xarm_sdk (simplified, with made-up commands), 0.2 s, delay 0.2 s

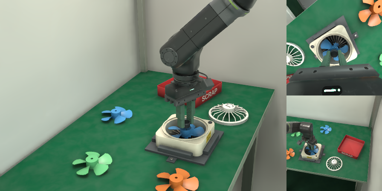R 529 -77 70, 0 0 -100, 42 91 0, 24. Camera 189 752 584, 45 -78 -43, -88 -47 -5
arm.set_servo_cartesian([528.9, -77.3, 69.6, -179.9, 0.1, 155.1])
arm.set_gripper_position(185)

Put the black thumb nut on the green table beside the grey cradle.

arm.set_servo_cartesian([529.0, -77.6, 76.6, -180.0, 0.0, 166.4])
arm.set_gripper_position(2)
